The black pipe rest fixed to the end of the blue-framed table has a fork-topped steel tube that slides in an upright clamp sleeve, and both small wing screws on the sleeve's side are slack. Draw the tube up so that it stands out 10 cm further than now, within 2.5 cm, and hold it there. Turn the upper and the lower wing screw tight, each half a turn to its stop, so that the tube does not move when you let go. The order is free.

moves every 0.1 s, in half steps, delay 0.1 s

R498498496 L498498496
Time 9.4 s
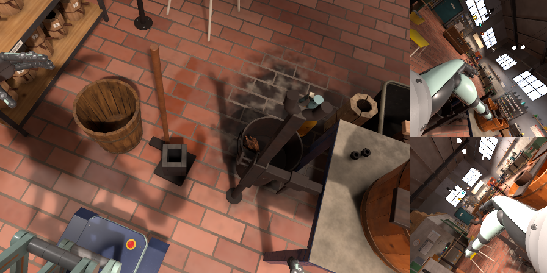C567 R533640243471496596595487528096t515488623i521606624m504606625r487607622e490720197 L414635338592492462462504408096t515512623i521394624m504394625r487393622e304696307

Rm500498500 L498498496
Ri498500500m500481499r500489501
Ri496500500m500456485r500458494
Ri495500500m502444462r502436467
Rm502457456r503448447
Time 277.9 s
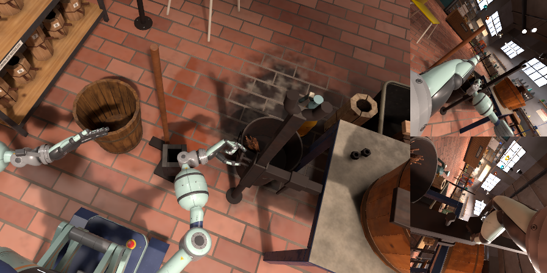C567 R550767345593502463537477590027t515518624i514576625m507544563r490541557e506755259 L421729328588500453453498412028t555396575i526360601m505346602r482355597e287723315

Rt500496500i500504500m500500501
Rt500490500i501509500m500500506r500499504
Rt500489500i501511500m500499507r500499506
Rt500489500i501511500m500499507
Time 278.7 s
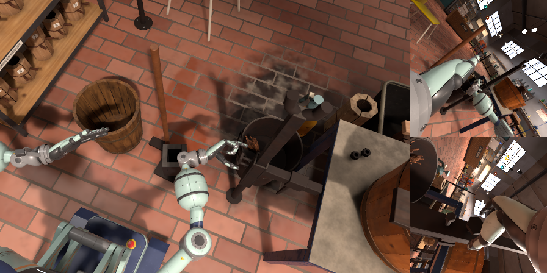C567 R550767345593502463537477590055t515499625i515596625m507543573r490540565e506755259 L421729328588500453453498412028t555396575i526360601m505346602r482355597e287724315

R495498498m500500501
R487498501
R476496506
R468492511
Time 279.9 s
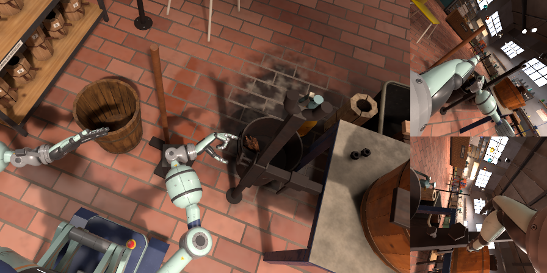C567 R538755348594521473533455583058t515497625i515597625m507543574r490540566e506753260 L421729328588500453453498412028t555396575i526360601m505346602r482355597e287724315

R483440490534496509500
R485438489535496511500
R486438488537494510500
R489438485536496509500
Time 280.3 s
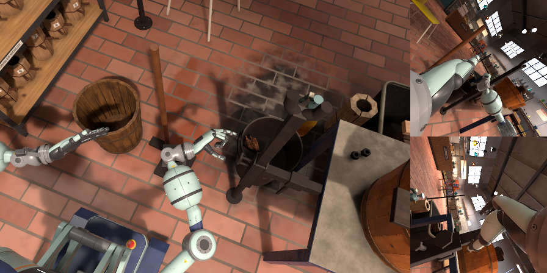C567 R535744347593534485535438570058t515497625i515597625m507543574r490540566e509750258 L421729328588500453453498412028t555396575i526360601m505346602r482355597e287724315

R492438482536496509500
R493436479536496509500e506488498
R494436476536496509500e507484497
R498434475536498509500
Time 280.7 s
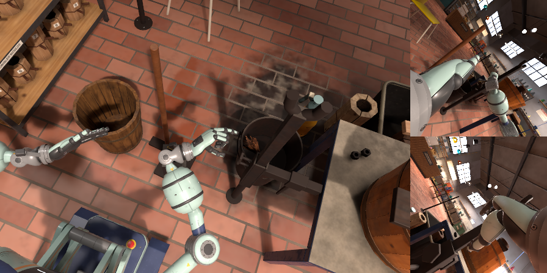C567 R533731344590543498537424554058t515497625i515597625m507543574r490540566e511748255 L421729328588500453453498412028t555396575i526360601m505346602r482355597e287724315

R498436475536498509500
R501436471536498509500
R502436469536498509500
R504438468536498509500
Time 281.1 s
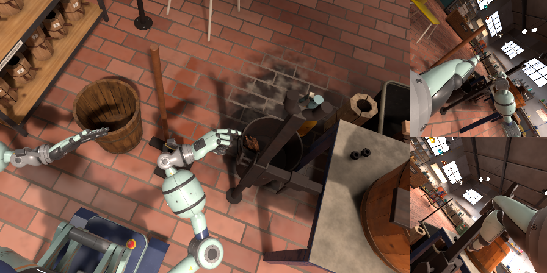C567 R533719339587548512542416534058t515497625i515597625m507543574r490540566e514746253 L421729328588500453453498412028t555396575i526360601m505346602r482355597e287724315

R506438467536498509500
R507440465536498509500
R509440464536498509500e506494493
R509442464537496510500e506492493
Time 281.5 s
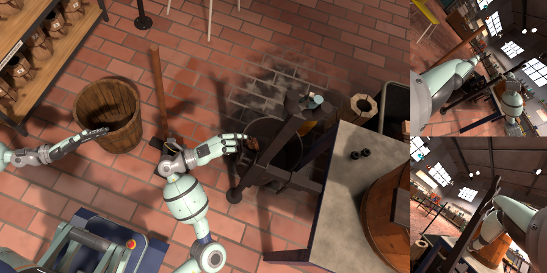C567 R534706333583549527548413512058t515497625i515597625m507543574r490540566e516744251 L421729328588500453453498412028t555396575i526360601m505346602r482355597e287724315

R510442463537496510500e506492493
R512444462537498510500
R512446462536498509500
R515448463536498509500
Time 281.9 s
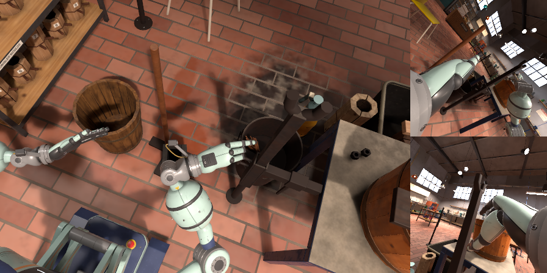C567 R536695326578547542555417491058t515497625i515597625m507543574r490540566e518742248 L421729328588500453453498412028t555396575i526360601m505346602r482355597e287724315

R517452463535498511500
R519454462536496513500
R519454464536496513500
R523456466535496511500e504498494
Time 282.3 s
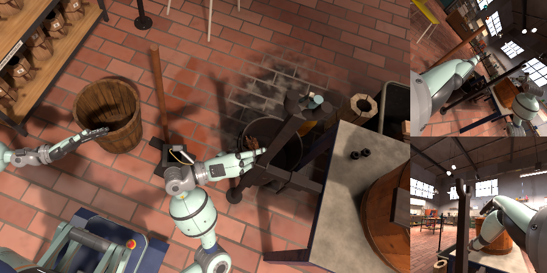C567 R540685319572541556562427472058t515497625i515597625m507543574r490540566e519742246 L421729328588500453453498412028t555396575i526360601m505346602r482355597e287724315

R524458470536496513500
R527462471534494514500
R527466476534494514500
R528468479533494516500
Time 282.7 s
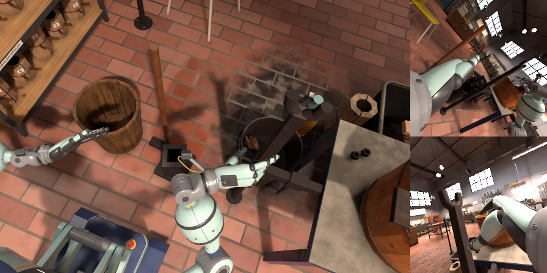C567 R545676314566533568570442459058t515497625i515597625m507543574r490540566e520740245 L421729328588500453453498412028t555396575i526360601m505346602r482355597e287724315

R530472483533492516500
R531474487533490516500
R532480493532490519500
R533482501530488520500e490500517
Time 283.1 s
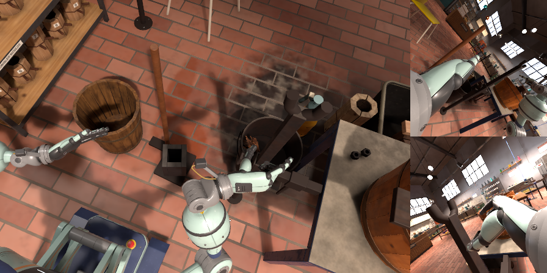C567 R552671311558523578579462453058t515497625i515597625m507543574r490540566e520741246 L421729328588500453453498412028t555396575i526360601m505346602r482355597e287723315

R532484508528488521500e490500517
R531488513528486521500e490500517
R527492517526486521500
R524496520523486518500
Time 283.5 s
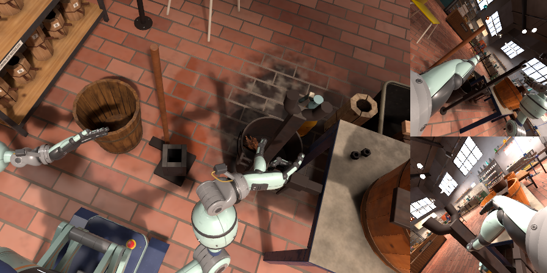C567 R558667314546515587588485456058t515497625i515597625m507543574r490540566e518740248 L421729328588500453453498412028t555396575i526360601m505346602r482355597e287724315

R519498518518488516500
R513498516514492512500
R506498508508494508500
R501498502503498503500
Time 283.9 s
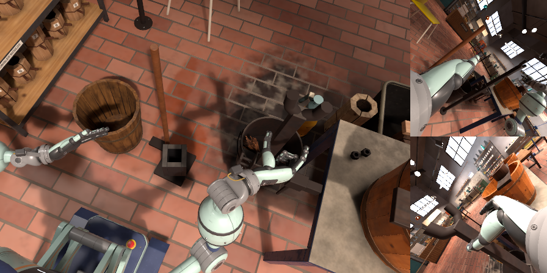C567 R561667319538509592592499462058t515497625i515597625m507543574r490540566e516740252 L421729328588500453453498412028t555396575i526360601m505346602r482355597e287723315

R499498498
hold
hold
hold
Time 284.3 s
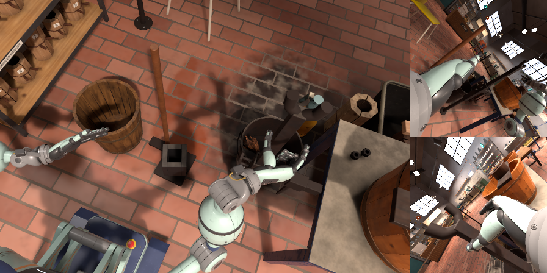C567 R561667319538509592593500462058t515497625i515597625m507543574r490540566e516740252 L421729328588500453453498412028t555396575i526360601m505346602r482355597e287724315

hold
hold
R498500496
hold
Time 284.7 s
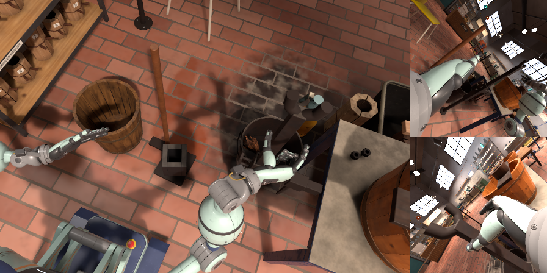C567 R561667319538509592593500462058t515497625i515597625m507543574r490540566e516740252 L421729328588500453453498412028t555396575i526360601m505346602r482355597e287724315

hold
hold
R499498498i501500500
Rt500498500i502503500m499501511r500499505
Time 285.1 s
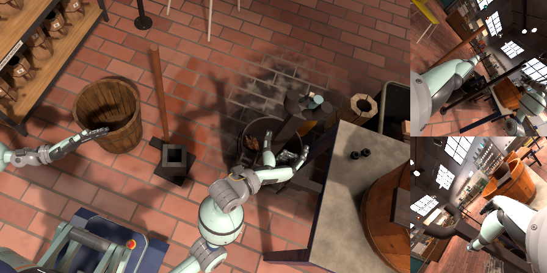C567 R561667319538509592593500462058t515497625i515597625m507543574r490540566e516740252 L421729328588500453453498412028t555396575i526360601m505346602r482355597e287724315

Rt500494500i504506500m498512533r499501524
Rt500492499i505508499m497541547r498527550
Rt500493498i504506499m498555539r498554550
Rm499546518r498564530
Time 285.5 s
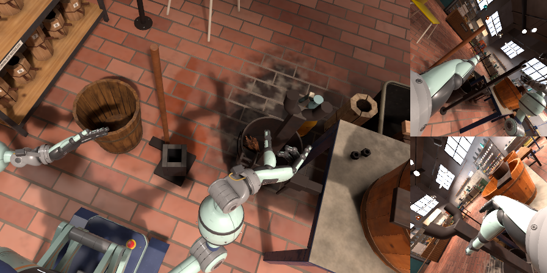C567 R561667319538509592593500462079t515491624i519604625m504565616r489549605e516740252 L421729328588500453453498412028t555396575i526360601m505346602r482355597e287724315

Rm500529503r500538508
Rr500517498
Rr500508498
hold
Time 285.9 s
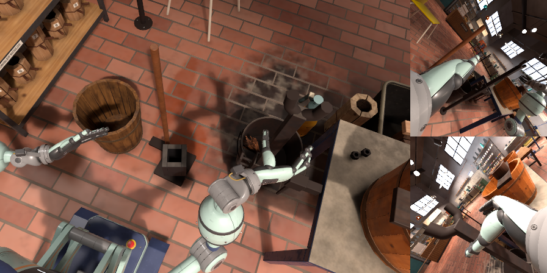C567 R561667319538509592593500462096t515488623i521605624m504605625r488601622e516740252 L421729328588500453453498412028t555396575i526360601m505346602r482355597e287724315

hold
Rr500501500
hold
hold
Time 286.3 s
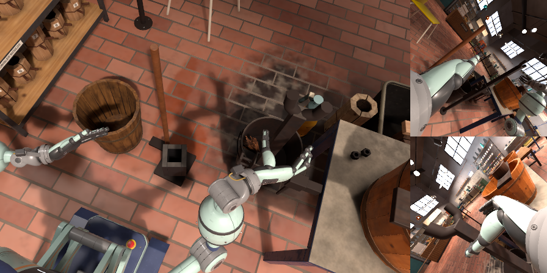C567 R561667319538509592593500462096t515488623i521605624m504606625r488607621e516740252 L421729328588500453453498412028t555396575i526360601m505346602r482355597e287724315

hold
hold
hold
hold
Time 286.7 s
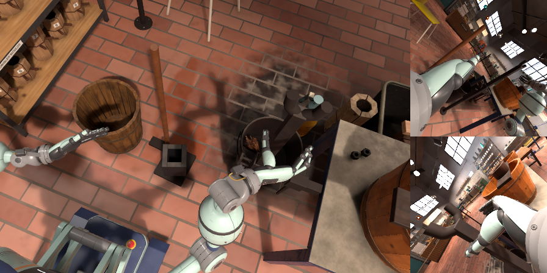C567 R561667319538509592593500462096t515488623i521605624m504606625r488607621e516740252 L421729328588500453453498412028t555396575i526360601m505346602r482355597e287724315

hold
hold
hold
hold
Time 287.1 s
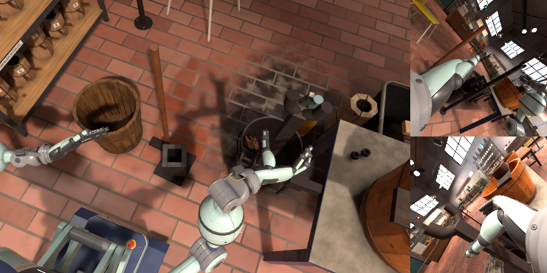C567 R561667319538509592593500462096t515488623i521605624m504606625r488607621e516740252 L421729328588500453453498412028t555396575i526360601m505346602r482355597e287724315

hold
hold
hold
hold
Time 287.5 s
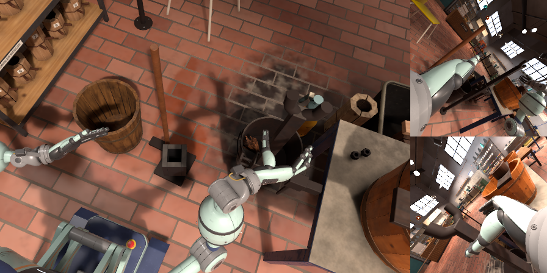C567 R561667319538509592593500462096t515488623i521605624m504606625r488607621e516740252 L421729328588500453453498412028t555396575i526360601m505346602r482355597e287724315

hold
hold
hold
hold
